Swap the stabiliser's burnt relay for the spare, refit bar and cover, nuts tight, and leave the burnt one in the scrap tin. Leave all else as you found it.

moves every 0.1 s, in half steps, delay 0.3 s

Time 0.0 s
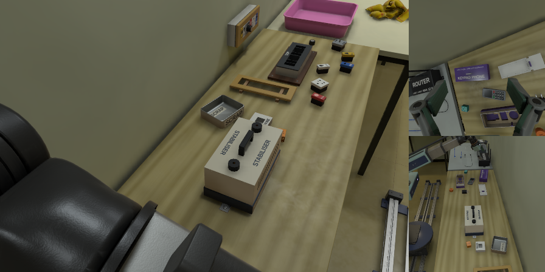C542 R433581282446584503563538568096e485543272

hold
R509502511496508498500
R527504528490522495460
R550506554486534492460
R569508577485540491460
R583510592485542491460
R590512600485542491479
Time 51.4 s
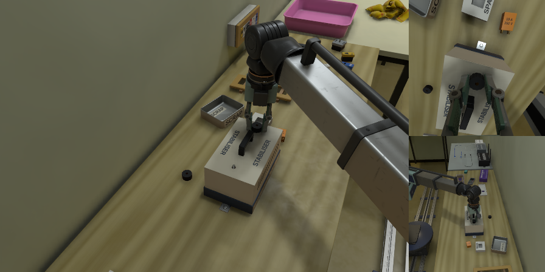C542 R530629406500600500600500492026e540576383

hold
hold
R500496500500504500511
R500496500500514500500
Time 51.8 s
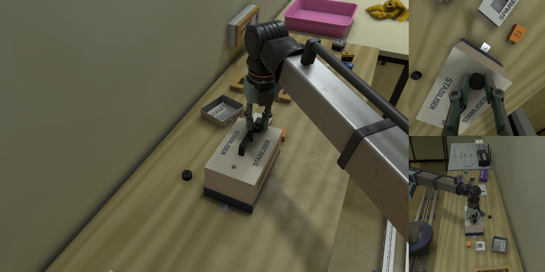C542 R530629406500600500599500513026e540576383

R500496500500552500500
R500498500500592500500
R500502500500624500500
R500502500500636500500
R500502500500640500500
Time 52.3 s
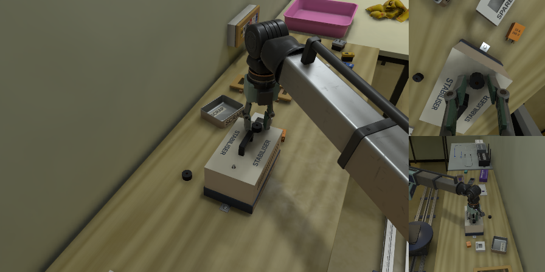C542 R530629406500600500600500504037e540575383

R500500500500640500500
R500500500500640500500
R500500500500640500500
R500500500500640500500
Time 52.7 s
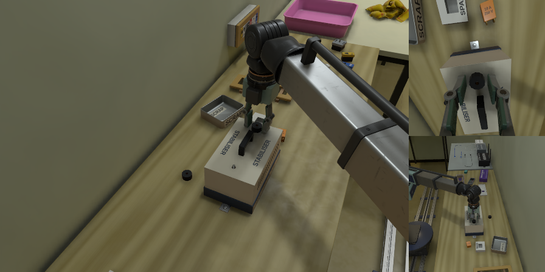C542 R530629406500600500576500436037e540575383

R500500500500640500500
R500500500500640500500
R500502500500642500500
R500502500500642500500
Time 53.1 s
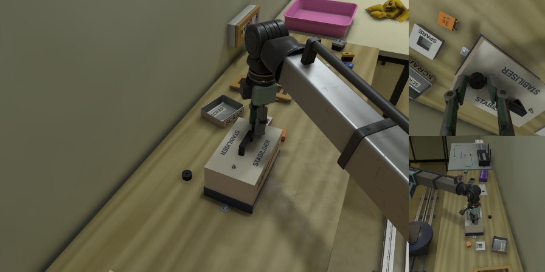C542 R530629406500600500505500400037e540575383

R500502500500640500500
R500500500500640500500
R500500500500640500500
R500500500500640500500
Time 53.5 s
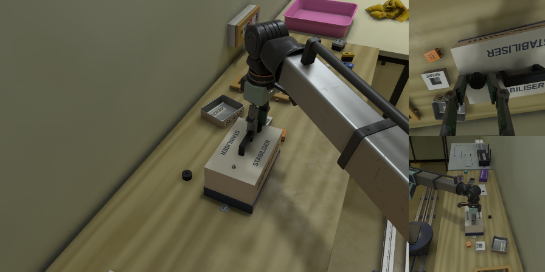C542 R530629406500600500431500428037e540576383

R500500500500640500500
R500500500500640500500
R500500500500642500500
R500500500500642500500
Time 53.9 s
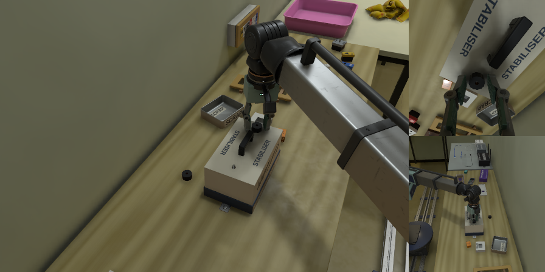C542 R530629406500600500400500501037e539576383

R500500500500640500500
R500502500500640500500
R500502500500640500500
R500500500500640500500
